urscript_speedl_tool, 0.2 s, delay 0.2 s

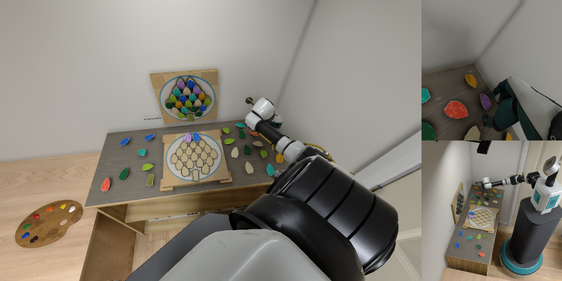R 298 669 598, 2 100 -5, 82 1 57, 27, tips 15 18 125, 15 76 125, 6 44 74, -10 40 66, -21 39 59. Base. Head -40 52. Camera 746, 0 79 61, 100 0 0

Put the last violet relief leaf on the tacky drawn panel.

speedl(in_tool([-0.010, 0.034, 0.068, 0.00, 0.07, 0.30]), a=5)
rq_move(183)
set_thumb([0.000, 0.000, 0.000])
set_index([0.000, 0.000, 0.000])
set_middle([0.000, 0.000, 0.000])
set_ring([0.000, 0.000, 0.000])
set_little([0.000, 0.000, 0.000])
set_base([0.000, 0.000, 0.00])
set_head([0.00, 0.00])
